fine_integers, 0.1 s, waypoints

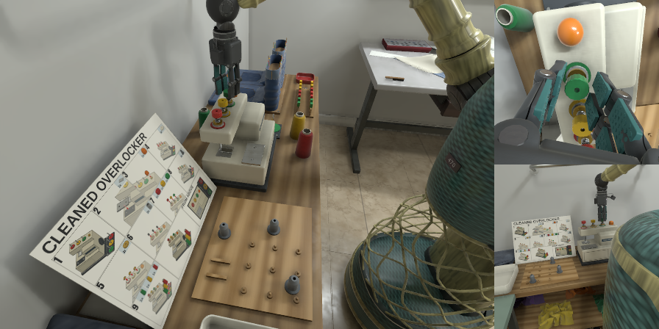R 851 -197 244, -1 1 -100, -85 53 1, 37. Base. Camera 750 582 617, 4 -75 -66, -100 -5 0
85066,-19693,24433,15208,-27464,-122,3673,0,0,0

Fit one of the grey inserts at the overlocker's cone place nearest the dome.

85026,-19641,25704,15234,-27427,-51,3675,-37,2,10
